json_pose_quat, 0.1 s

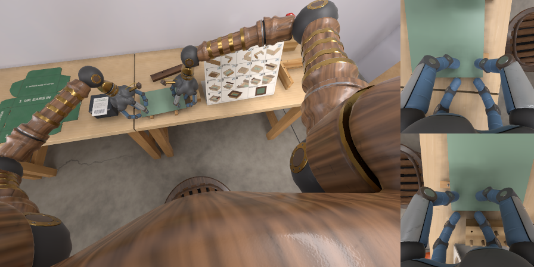R 636 -57 37, 0 22 -97, 70 -70 -16, 53, tips 0 -37 179, 38 0 179, 2 35 178, -38 0 179. L 639 174 38, 0 -37 -93, -72 -64 26, 50, tips 0 35 179, 35 0 179, 0 -35 178, -35 0 179. Base. Camera 95 -15 745, 41 -11 -91, -26 -97 0
{"right": {"position": [0.636, -0.057, 0.037], "rotation": [0.104, -0.920, -0.376, -0.044], "gripper": 0.053, "thumb": [0.000, -0.037, 0.179], "index": [0.038, 0.000, 0.179], "middle": [0.002, 0.035, 0.178], "ring": [-0.038, 0.000, 0.179]}, "left": {"position": [0.639, 0.174, 0.038], "rotation": [0.176, 0.904, -0.383, 0.072], "gripper": 0.050, "thumb": [0.000, 0.035, 0.179], "index": [0.035, 0.000, 0.179], "middle": [0.000, -0.035, 0.178], "ring": [-0.035, 0.000, 0.179]}, "base": [0.000, 0.000, 0.000]}

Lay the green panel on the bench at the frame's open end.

{"right": {"position": [0.636, -0.053, 0.033], "rotation": [0.106, -0.920, -0.375, -0.043], "gripper": 0.056, "middle": [0.000, 0.038, 0.179]}, "left": {"position": [0.640, 0.170, 0.036], "ring": [-0.035, 0.000, 0.178]}}
